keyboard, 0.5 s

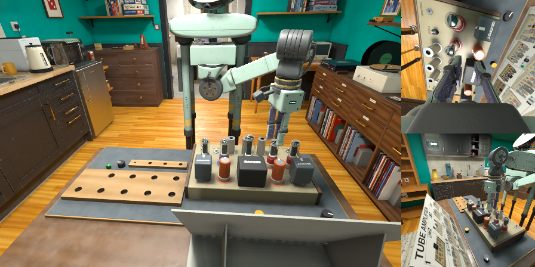R 217 307 535, 0 100 1, 11 1 -99, 28. Base. Camera 514, -1 48 88, 100 2 0

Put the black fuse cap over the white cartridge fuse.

> a49 f41 s101 q39 z6
